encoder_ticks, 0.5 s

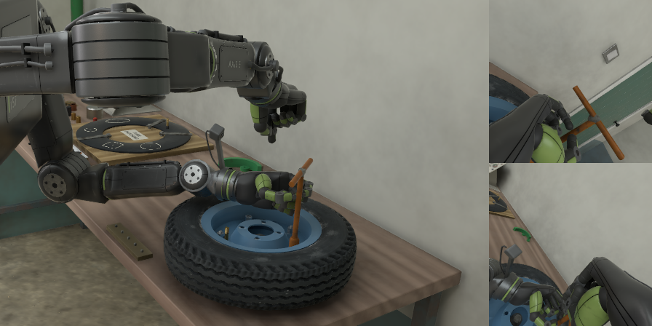R joints 104 34 -106 100 94 -25 7, 522 13 287, 16 27 -95, 46 83 31, 0, tips 21 44 81, 18 47 124, 6 44 75, -10 40 66, -22 39 60. L joints 11 0 -17 92 37 -14 59, 582 2 177, 47 -88 2, -88 -47 1, 1, tips 18 -33 107, 20 -56 108, 7 -44 69, -10 -40 61, -21 -39 55. Torso joints 467. Base. Camera 381 -992 607, 9 93 -34, 100 -7 7
3235,2437,842,3188,3117,1760,2127,0,21,44,81,18,47,124,6,44,75,-10,40,66,-22,39,60,2174,2049,1851,3092,2467,1892,2718,1,18,-33,107,20,-56,108,7,-44,69,-10,-40,61,-21,-39,55,467,0,0,2048

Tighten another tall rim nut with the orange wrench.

3227,2437,837,3190,3106,1767,2132,0,22,44,81,17,48,125,6,43,75,-9,40,66,-22,39,59,2174,2049,1852,3093,2467,1892,2718,0,18,-40,104,20,-49,104,7,-44,63,-10,-41,57,-21,-40,51,467,0,0,2048
